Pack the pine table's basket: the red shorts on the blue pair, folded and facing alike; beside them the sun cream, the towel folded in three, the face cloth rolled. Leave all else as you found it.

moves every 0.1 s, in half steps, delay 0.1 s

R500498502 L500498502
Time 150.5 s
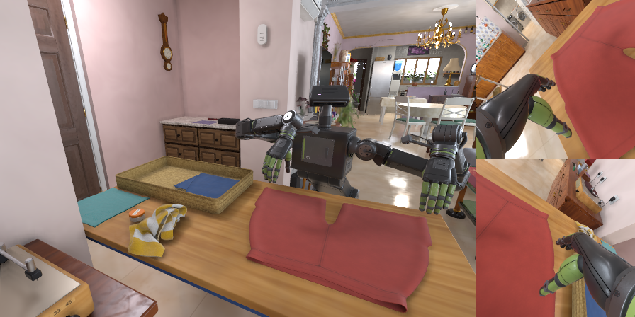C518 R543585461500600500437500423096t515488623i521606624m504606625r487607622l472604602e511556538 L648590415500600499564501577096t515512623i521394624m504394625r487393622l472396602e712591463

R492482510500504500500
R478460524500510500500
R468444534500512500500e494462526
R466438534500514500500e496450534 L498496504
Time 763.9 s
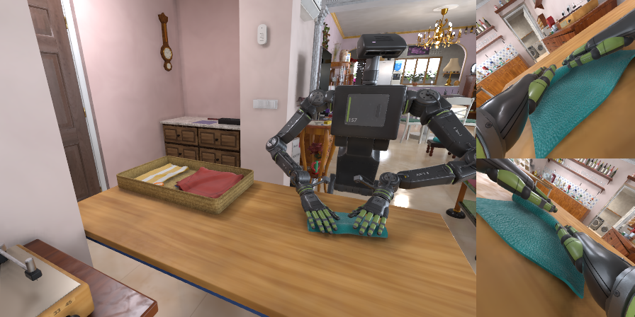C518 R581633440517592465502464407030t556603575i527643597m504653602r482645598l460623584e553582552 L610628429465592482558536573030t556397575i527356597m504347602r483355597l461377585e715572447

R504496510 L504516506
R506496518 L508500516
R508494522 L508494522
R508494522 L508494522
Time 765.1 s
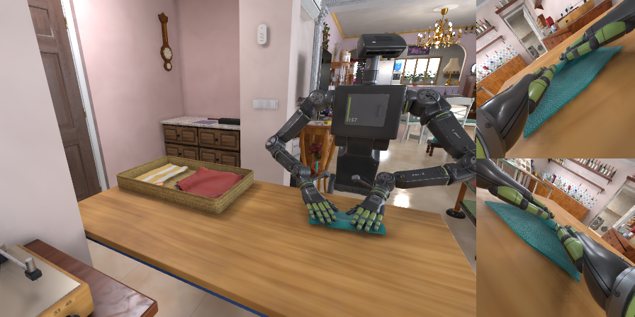C518 R584630451517592465502464407030t556603575i527643597m504653602r482645598l460623584e554583562 L613630439465592482558536573030t556397575i527356597m504347602r483355597l461377585e717576451

R504496512 L504496512
hold
hold
hold
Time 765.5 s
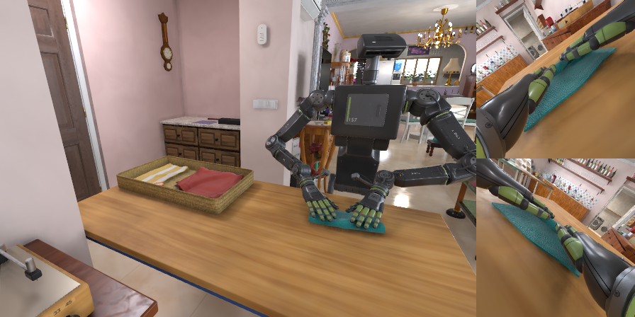C518 R585630453517592465502464407030t556603575i527643597m504653602r482645598l460623585e554583565 L614630442465592482558536573030t556397575i527356597m504347602r483355597l461377585e718576451

hold
R504496510 L504496510
R508494516 L506494518
R508494520 L508494522
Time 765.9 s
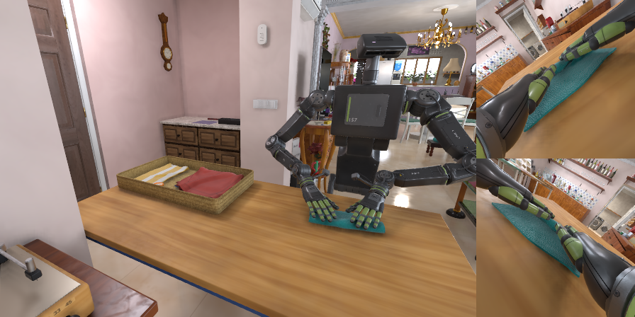C518 R585630454517592465502464407030t556603575i527643597m504653602r482645598l460623585e554583565 L614630442465592482558536573030t556397575i527356597m504347602r483355597l461377585e718577451

R508492520 L508494520
R508492520500498500500 L508494520502500500500
R508494520 L508494520
R508494520 L506494518e500500500
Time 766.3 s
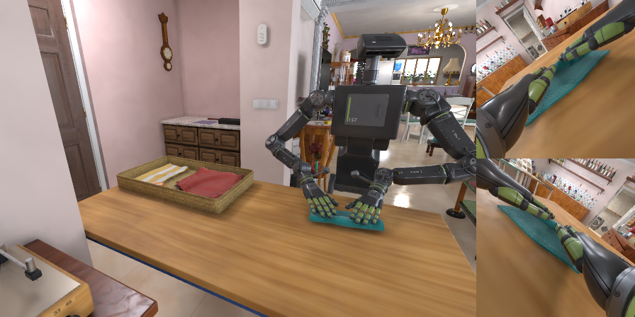C518 R587629458518592465502464407030t556603575i527643597m504653602r482645598l460623585e554582569 L615629447465592483558536573030t556397575i527356597m504347602r483355597l461377585e719578453

R508494520 L506494518e498500500
R508494520 L506494518
hold
R502498504
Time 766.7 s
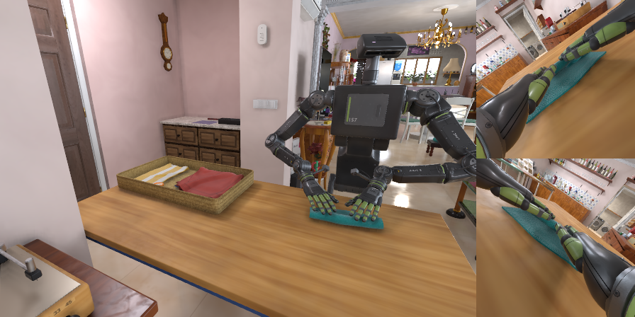C518 R588628462518592465503464407030t556603575i527643597m504653602r482645598l460623585e555582573 L617628451465592483558536573030t556397575i527356597m504347602r483355597l461377585e720578453

hold
hold
R504496508 L504496508
R504494514 L506496514
